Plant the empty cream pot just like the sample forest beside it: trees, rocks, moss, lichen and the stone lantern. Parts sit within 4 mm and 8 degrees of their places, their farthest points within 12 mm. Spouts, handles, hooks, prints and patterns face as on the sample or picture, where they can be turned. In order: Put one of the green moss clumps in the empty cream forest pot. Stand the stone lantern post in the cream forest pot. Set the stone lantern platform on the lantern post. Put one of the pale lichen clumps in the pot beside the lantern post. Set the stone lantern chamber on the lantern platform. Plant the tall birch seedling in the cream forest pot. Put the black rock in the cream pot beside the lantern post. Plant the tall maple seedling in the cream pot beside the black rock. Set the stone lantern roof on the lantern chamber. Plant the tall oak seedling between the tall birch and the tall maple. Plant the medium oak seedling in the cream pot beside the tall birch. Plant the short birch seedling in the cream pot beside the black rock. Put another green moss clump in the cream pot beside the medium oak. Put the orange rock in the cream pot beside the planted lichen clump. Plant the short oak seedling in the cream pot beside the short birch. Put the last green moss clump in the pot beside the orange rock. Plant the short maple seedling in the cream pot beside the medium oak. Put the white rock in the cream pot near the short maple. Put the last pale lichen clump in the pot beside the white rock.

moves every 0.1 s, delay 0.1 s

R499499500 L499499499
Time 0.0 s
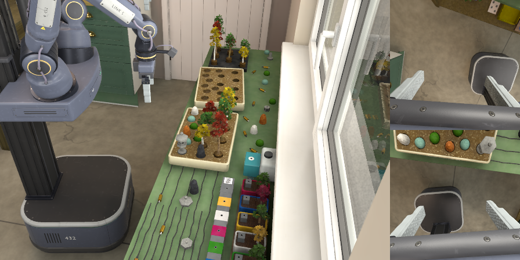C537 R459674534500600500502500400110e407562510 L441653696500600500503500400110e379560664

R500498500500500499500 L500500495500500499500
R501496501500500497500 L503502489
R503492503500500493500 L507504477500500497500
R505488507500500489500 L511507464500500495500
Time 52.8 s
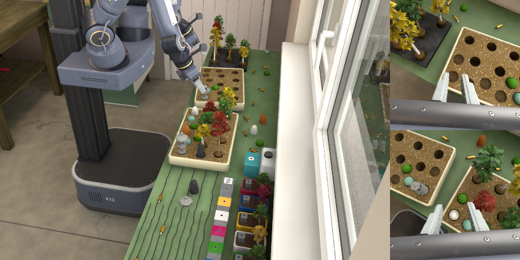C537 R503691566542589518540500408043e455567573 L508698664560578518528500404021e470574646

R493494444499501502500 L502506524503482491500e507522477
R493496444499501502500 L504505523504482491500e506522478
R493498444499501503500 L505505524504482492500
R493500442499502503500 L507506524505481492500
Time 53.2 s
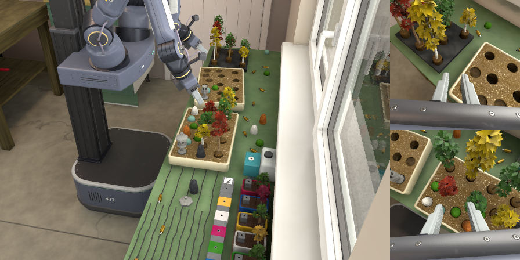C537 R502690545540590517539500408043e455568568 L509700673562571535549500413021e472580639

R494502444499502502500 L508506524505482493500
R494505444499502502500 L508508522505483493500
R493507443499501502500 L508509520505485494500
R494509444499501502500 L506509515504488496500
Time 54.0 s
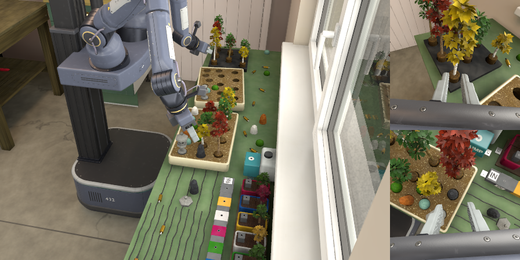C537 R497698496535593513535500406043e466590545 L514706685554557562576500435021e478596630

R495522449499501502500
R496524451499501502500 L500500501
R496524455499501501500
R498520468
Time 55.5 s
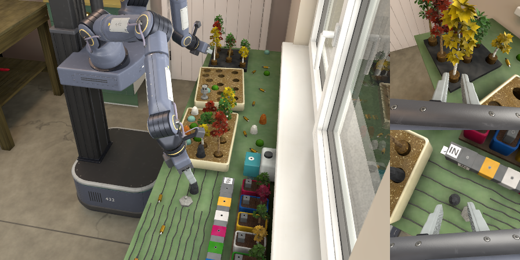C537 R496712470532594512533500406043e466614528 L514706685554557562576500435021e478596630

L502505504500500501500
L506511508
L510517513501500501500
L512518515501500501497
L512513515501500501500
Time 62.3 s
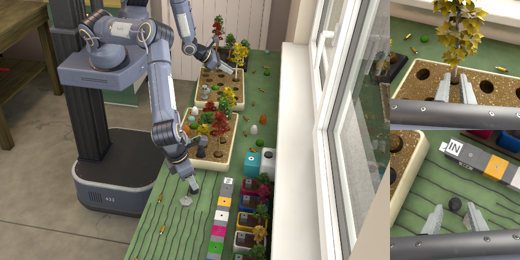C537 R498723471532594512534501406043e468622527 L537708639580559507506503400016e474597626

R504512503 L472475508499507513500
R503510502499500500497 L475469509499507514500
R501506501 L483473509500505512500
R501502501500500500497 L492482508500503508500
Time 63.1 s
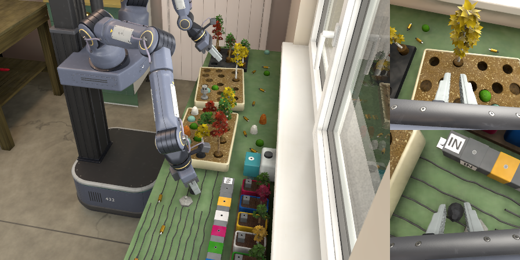C537 R500728472532594512533501406031e468625527 L526695643566575498495502400016e469575644

hold
R500499501500500500497
hold
hold
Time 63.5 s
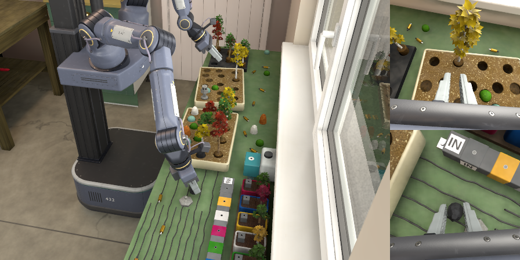C537 R500728472532594512533500406028e469625527 L526695643566575498495502400016e469575644

R498493501
R497485503
R498473511
R498464521
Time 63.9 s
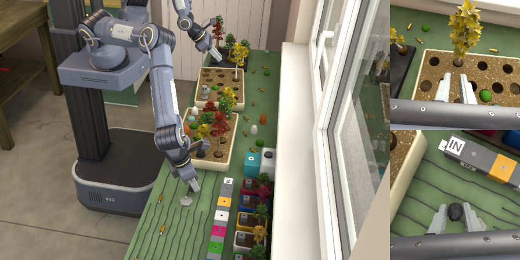C537 R500723474532594512533500406028e469620529 L526695643566575498495502400016e469575644

R498458530
R498456536
R499458540
R499460543
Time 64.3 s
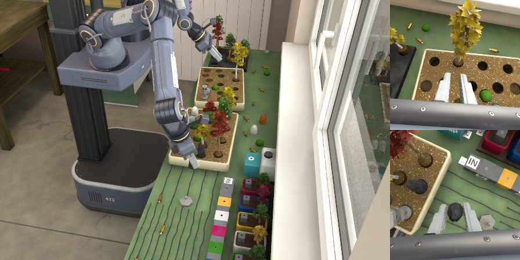C537 R499708485532594511533500406028e470605537 L526695643566575498495502400016e469575644

R499463546e492455533
R500465549
R501470550
R503474552
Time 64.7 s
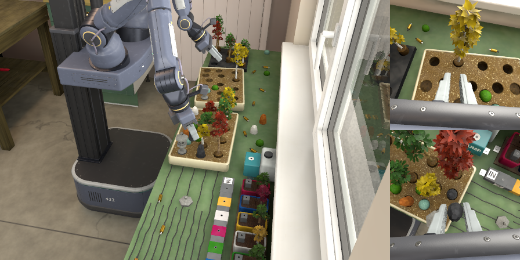C537 R499692506532594511533500406028e465582554 L526695643566575498495502400016e469575644

R504478553
R506481555
R507487556
R509492556
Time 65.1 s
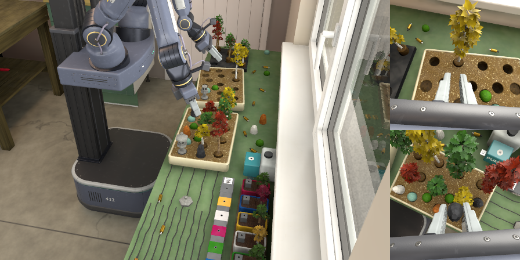C537 R500685526532594511533500406028e461573566 L526695643566575498495502400016e469575643

R511496556
R513500557
R514505555
R517509556
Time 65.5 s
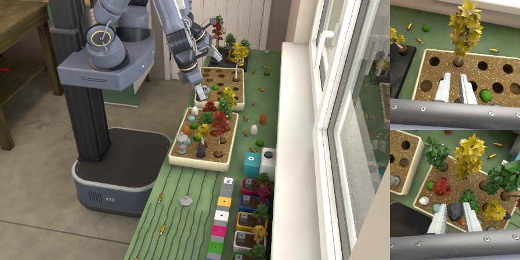C537 R506685551532594511533500406028e458568583 L526695643566575498495502400016e469575643

R518512554
R519515552
R519518549
R521521549
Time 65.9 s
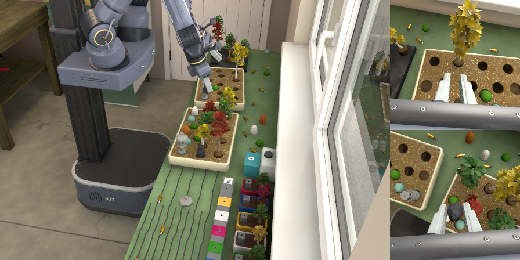C537 R513691572532594511533500406028e461571595 L526695643566575498495502400016e469575644

R522523548
R522524545
R523527542
R521528538
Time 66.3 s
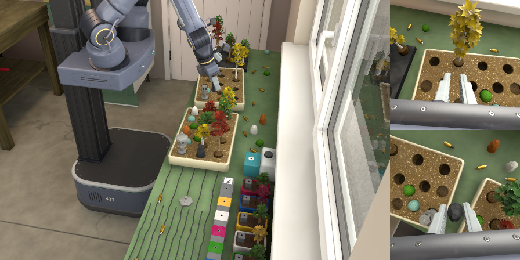C537 R522702591532594511533500406028e468580607 L526695643566575498495502400016e469575644

R516523527
R509516516
R504507506
hold
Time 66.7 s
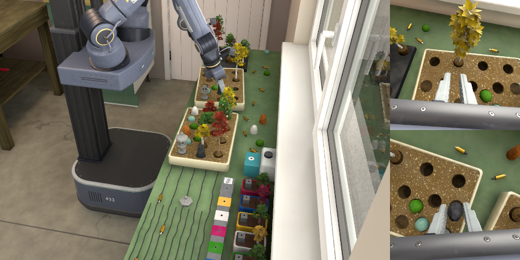C537 R527710599532594512533500406028e472587611 L526695643566575498495502400016e469575644

hold
R499499499
R499500499
R498506499
R498512499
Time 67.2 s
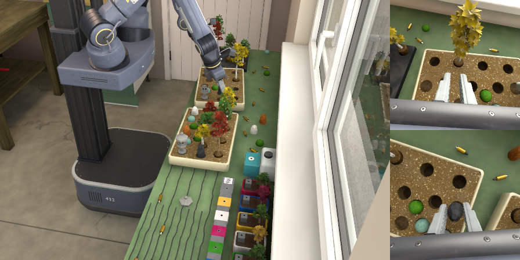C537 R527710599532594512533500406028e472588611 L526695643566575498495502400016e469575644

R498516498
R498515499
R498513499e508509493
R499509500e506507494
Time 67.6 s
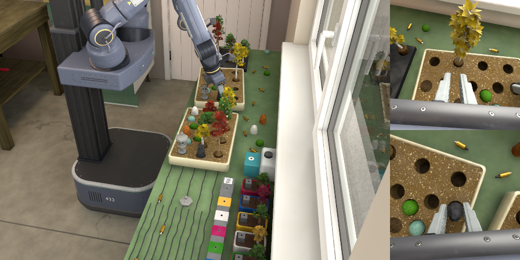C537 R527716599532594512533500406028e476591608 L526695643566575498495502400016e469575644

R499505500e504504497
Re502502499
R499500500499500500500
hold
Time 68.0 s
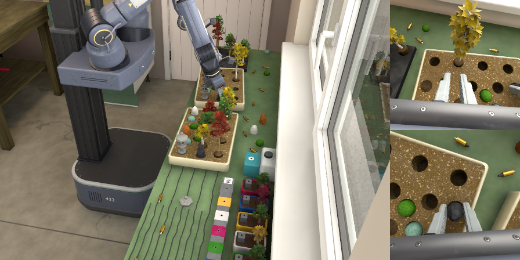C537 R527719599532594512533500406028e478593607 L526695644566575498495502400016e469575644

hold
R499499500500500500490
R500499500500500500508
hold
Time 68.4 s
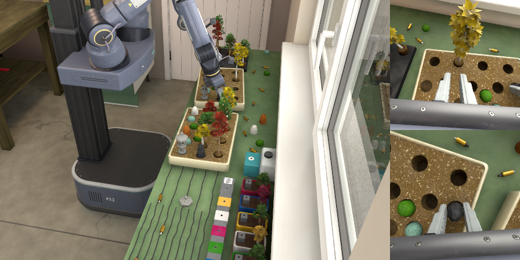C537 R527719599532594511533500406028e477593607 L526695643566575498495502400016e469575644

hold
hold
R498498500 L499499501500499500505
R497493500 L498500509500497499500
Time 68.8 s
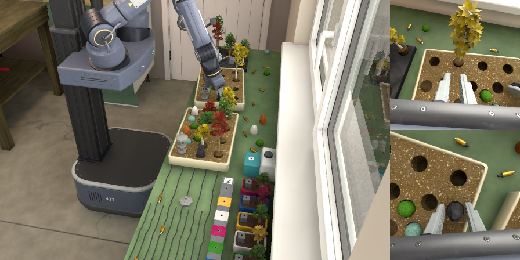C537 R527718599532594511533500406036e477593607 L526695643566575498495502400016e469575644

R495486499 L497501519500494498500
R493479498 L494502534500489496500
R491473496 L491502545500484494500
R486466489 L489502550500482493500
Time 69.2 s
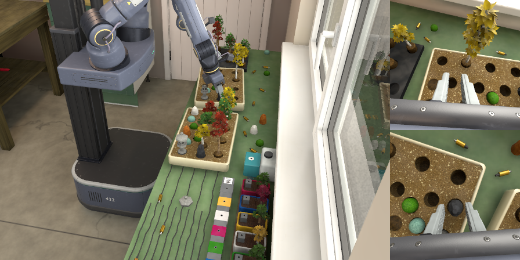C537 R525712598532594511533500406036e473586608 L525696653569572506507502400021e472577644

R481462482500501500515 L489502548501481493500
R478464470500503500500 L488502547501480493500
R477469461500504500500 L488502545502480493500
R478476454500505500500 L488502543502480493500
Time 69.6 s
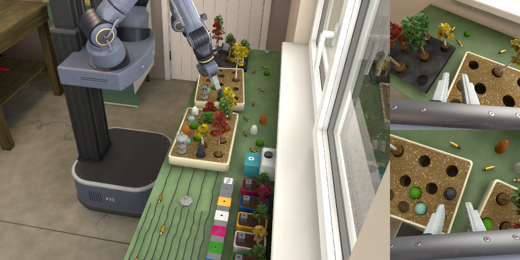C537 R518698588533594510531500405038e463574603 L520697673571565526533501406021e478583642

R479482451500505500500 L489502541503481493500
R481487447500506500500 L490503541503481494500
R483490446500506500500 L493505540504481495500
R483493446500505501500 L498510540504481495500
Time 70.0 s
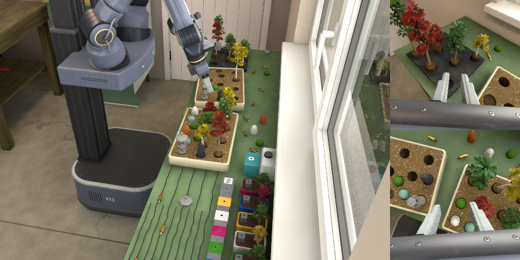C537 R510691568534594508524500403051e460569591 L516698689567558547557500418021e483591640

R484495444500505500500 L502514539504482495500
R485498445500506500500 L504515529503487496500
R485499443499506500500 L504514520502491497500e512523497
R486501444499506500500 L502509509501495499500e505514497
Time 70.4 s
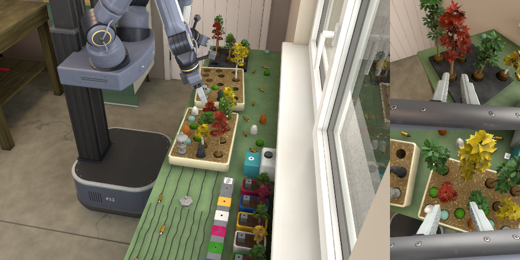C537 R504689545534594506516501401051e461571578 L516704703558551564574500433021e490602639

R487503444500506500500
R487504445500506500500 L500500500500500500500
R486506444500506500500
R487507445499506500500
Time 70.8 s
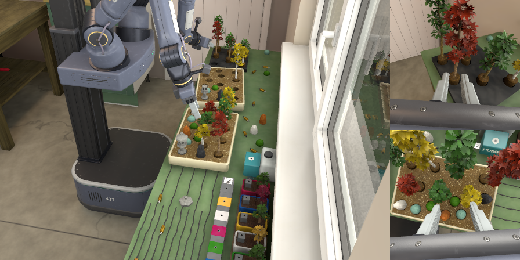C537 R500691522534594503508500400051e464576566 L517706705556550566576500435021e491603639

R488509446499506500500
R488510445500506500500
R488512447500505499500
R488513447500505499500
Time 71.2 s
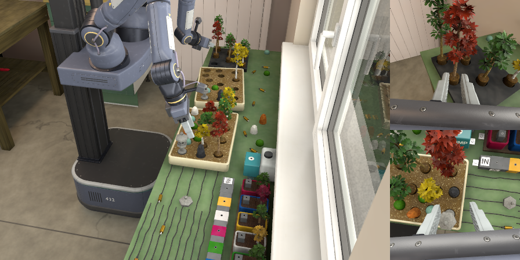C537 R495695499534594501500501400051e467586552 L517706704556550566576500435021e491603639

R488516446499505500500
R489518448499505500500
R489521449499505500500
R489523453500506499500
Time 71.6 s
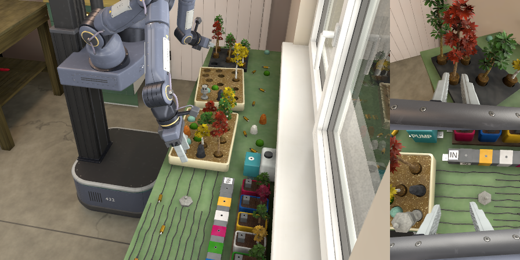C537 R491701479534594498494500400051e468596541 L517706704556550566576500435021e491603639

R491526458500505499500
R494524471499504500500
R498518485499502500500
R501509496
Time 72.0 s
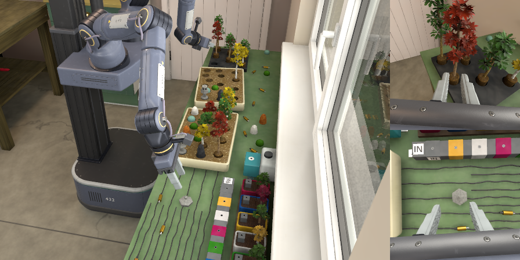C537 R488713462534594496487501401051e466613528 L517706704556550566576500435021e491603639

R500502499
hold
hold
R499499501 L502505504
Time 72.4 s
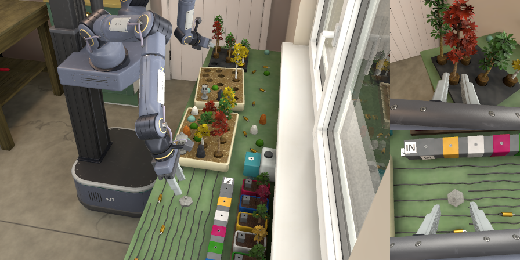C537 R488715461534594496486500401051e466614528 L517706704556550566576500435021e491603639

L506511508
L510517513501500501500
L512517515501500501497
L512512515501500501500
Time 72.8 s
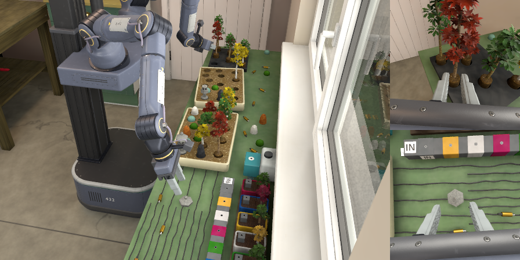C537 R488715461534594496486500401051e466614528 L521712709556550566576502435021e496610642

L511506514
L510502512500500500497
L508501511
L505500507500500500497
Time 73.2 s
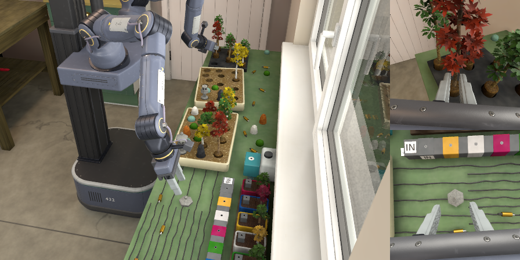C537 R488715461534594496486500401051e466614528 L525713714556550567576502435014e499612645

hold
L499500501500500500497
L499500501
L499500501499500500497
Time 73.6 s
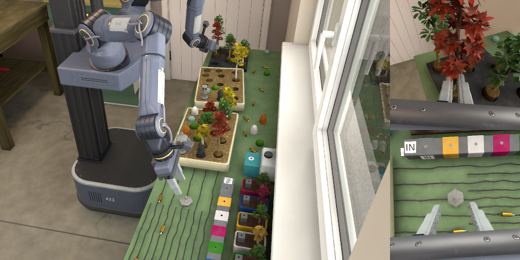C537 R488715461534594496486500401051e466614528 L526713714556550567576502435007e499612646

hold
L499496501
L499489501
L499482498500502500500
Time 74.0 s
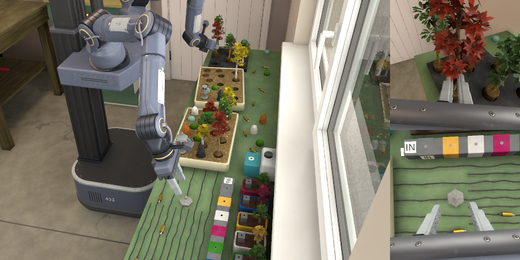C537 R488715461534594496486500401051e466614528 L525712714555550566576502435006e498610646

L499479492500506500500
L497476480500511500500
L495474467500515500500
L494475456500518499500
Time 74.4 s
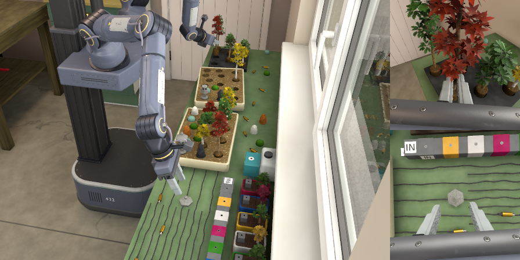C537 R488715461534594496486500401051e466614528 L525702706564550558566502425006e492600644

L494478453500520499500
L495481452500521500500
L496483453500521500500
L497485452500521500500
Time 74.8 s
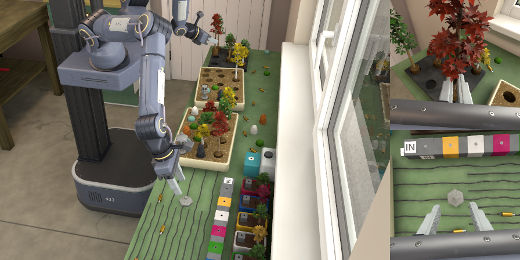C537 R488715461534594496486500401051e466614528 L523694686578550537542502409006e482591638

L497487454500520499500
L498489454500520499500
L499491455500520500500
L501493454500521500500
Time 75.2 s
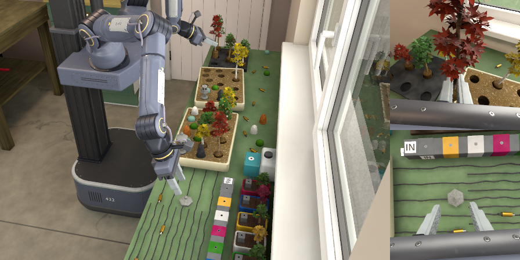C537 R488715461534594496486500401051e466614528 L523690667585550514515502401006e474586635

L501494453500521500500e486494495
L502496454500521499500
L504498454500521500500
L506502455500521500500
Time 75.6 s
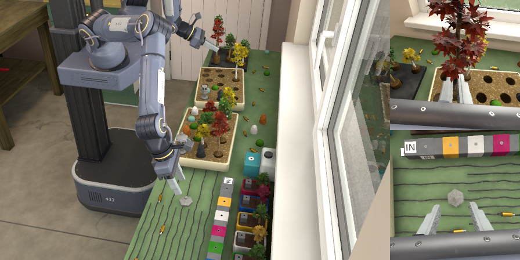C537 R488715461534594496486500401051e466614528 L524688648586550488485503401006e470584634

L508504455500520500500
L509507456499520500500
L512510457499521500500
L515515459500521500500
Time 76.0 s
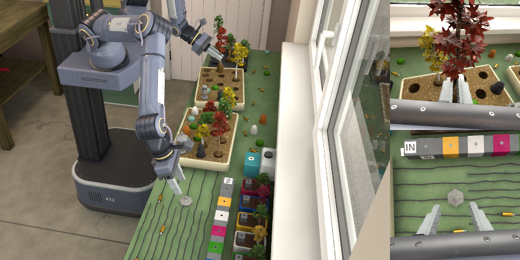C537 R488715461534594496486500401051e466614528 L529691629579550464458502409006e474586635

L518519461500520500500e520521499
L517518469500517500500
L513515479500513500500
L508508490500507500500
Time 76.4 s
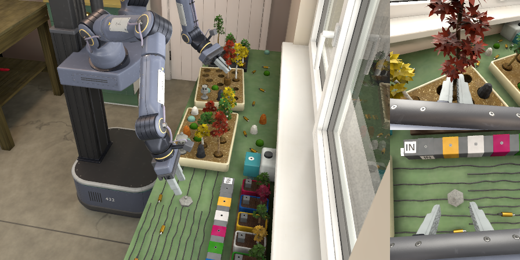C537 R488715461534594496486500401051e466614528 L536698616568550446437503422006e481593635

L503503497
hold
hold
hold
L501500495
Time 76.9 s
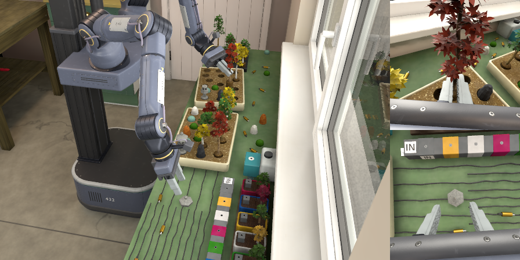C537 R488715461534594496486500401051e466614528 L537699615567550445435503424006e482594635

L503500487
L506501480499501500500
L507501477
L507502476
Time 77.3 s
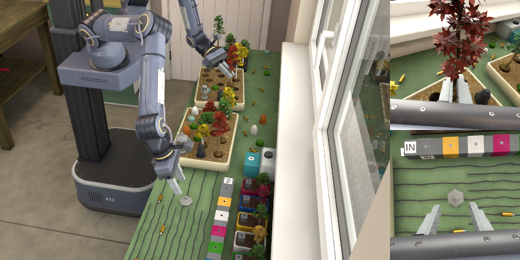C537 R488715461534594496486500401051e466614528 L539700609566550444435502424006e481595633

L506503476
L504506484e496511489
L502509491
L501510497
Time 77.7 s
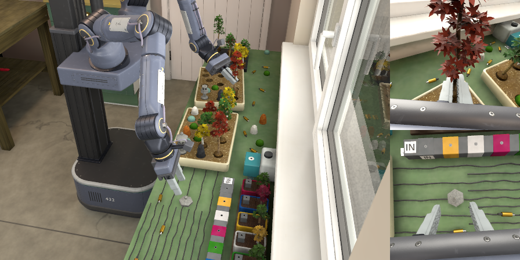C537 R488715461534594496486500401051e466614528 L541702600566550444435502424006e479599629

L500510500
L499511502
L499511501
L499511501
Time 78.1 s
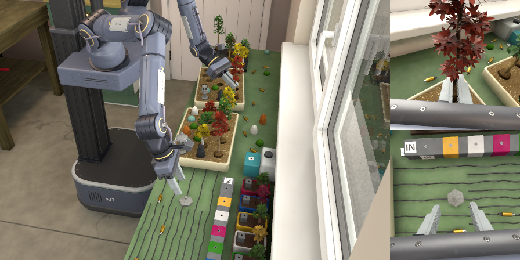C537 R488715461534594496486500401051e466614528 L542707600567549444435502424006e481603628

L499510501
L499506501
hold
L499501501500500500500
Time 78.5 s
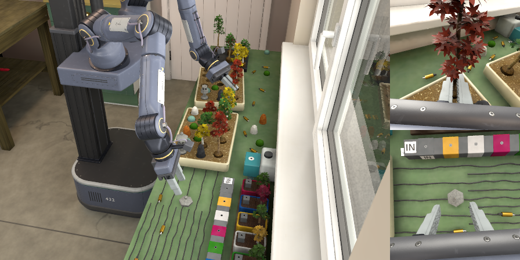C537 R488715461534594496486500401051e466614528 L542710600567549444435502424006e482605627

hold
hold
L499500501
L499499501500500500509
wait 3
